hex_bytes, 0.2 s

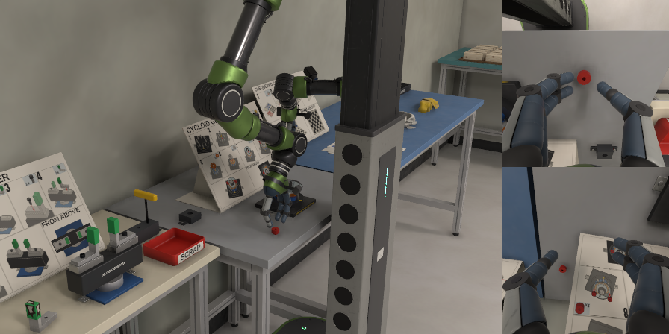R 140 723 2223, -1 100 0, -32 0 -95, 81, tips 0 -50 145, 12 49 147, -12 48 147. L 75 808 1740, 0 100 0, -63 0 -77, 34, tips 0 26 146, 12 -25 147, -12 -25 147. Base. Camera 856, 0 35 94, 100 0 0

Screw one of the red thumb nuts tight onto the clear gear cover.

8008008008008008005BC80080080080080080080080080080480286B800800800BB2800800800800800800800800800800800800
